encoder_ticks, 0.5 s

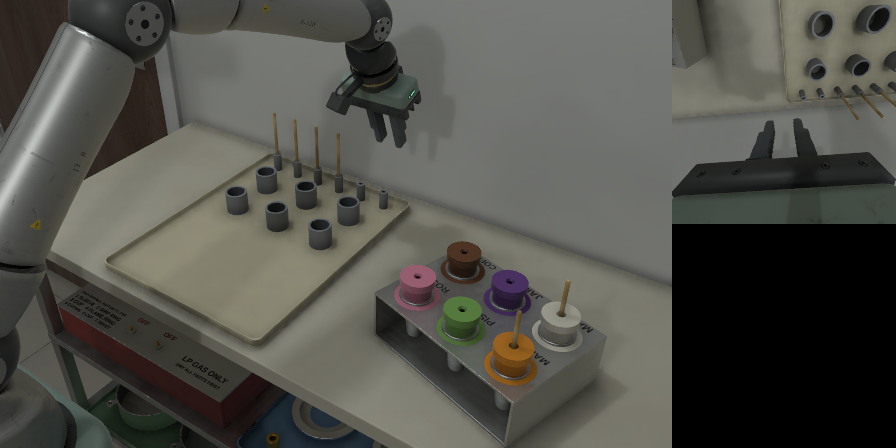R joints 7 37 -4 75 7 49 -14, 714 -101 197, 34 0 -94, 0 100 0, 26. Torso joints 507. Base. Camera -154 -628 735, 66 49 -57, 58 -81 -2
2129,2463,2003,2896,2133,2611,1889,26,507,0,0,2048

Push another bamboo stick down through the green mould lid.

2003,2553,1985,2766,2100,2646,2028,26,507,0,0,2048
